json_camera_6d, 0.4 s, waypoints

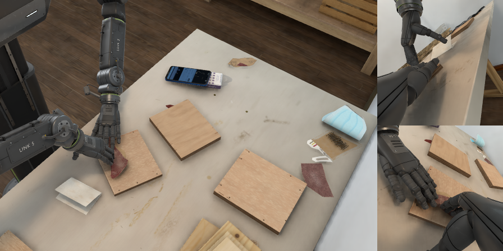R -283 92 1106, -22 57 79, 96 -4 29, 81, tips 13 -11 103, 17 89 104, 3 90 106, -11 91 102, -24 88 86. L -272 45 1221, -10 87 49, -12 -50 86, 25, tips 47 -87 63, 22 -120 81, 4 -129 85, -15 -122 82, -34 -105 70. Camera 978, 5 -61 -79
{"right": {"position": [-0.283, 0.092, 1.106], "rotation": [-0.196, -0.819, 0.539, 0.956, -0.037, 0.292], "gripper": 0.081, "thumb": [0.013, -0.011, 0.103], "index": [0.017, 0.089, 0.104], "middle": [0.003, 0.090, 0.106], "ring": [-0.011, 0.091, 0.102], "little": [-0.024, 0.088, 0.086]}, "left": {"position": [-0.272, 0.045, 1.221], "rotation": [-0.987, -0.026, -0.156, -0.122, -0.498, 0.859], "gripper": 0.025, "thumb": [0.047, -0.087, 0.063], "index": [0.022, -0.120, 0.081], "middle": [0.004, -0.129, 0.085], "ring": [-0.015, -0.122, 0.082], "little": [-0.034, -0.105, 0.070]}}

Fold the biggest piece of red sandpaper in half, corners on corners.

{"right": {"position": [-0.286, 0.100, 1.114], "rotation": [-0.191, -0.824, 0.533, 0.943, -0.004, 0.332], "gripper": 0.081, "thumb": [0.013, -0.011, 0.103], "index": [0.017, 0.089, 0.104], "middle": [0.002, 0.097, 0.106], "ring": [-0.011, 0.090, 0.102], "little": [-0.023, 0.088, 0.085]}, "left": {"position": [-0.263, 0.026, 1.205], "rotation": [-0.992, -0.039, -0.119, -0.078, -0.549, 0.832], "gripper": 0.024, "thumb": [0.047, -0.087, 0.063], "index": [0.022, -0.120, 0.081], "middle": [0.004, -0.129, 0.085], "ring": [-0.012, -0.108, 0.095], "little": [-0.034, -0.104, 0.070]}}
